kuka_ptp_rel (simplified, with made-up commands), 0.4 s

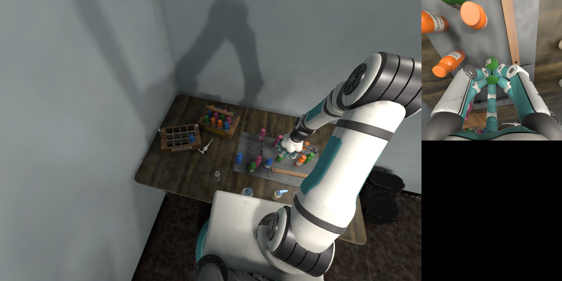R joints 13 38 118 0 24 -121, 498 -102 106, 0 0 -100, -31 95 0, 19, tips 0 -16 147, 16 -5 146, 10 15 147, -10 15 146, -16 -5 147. Torso joints 742. Base. Camera 9 200 923, 51 10 -86, 20 -98 0

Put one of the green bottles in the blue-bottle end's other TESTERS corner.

PTP_REL {A1 -1.84, A2 -6.04, A3 1.56, A4 -0.03, A5 4.56, A6 3.85}
GRIP(3.7)
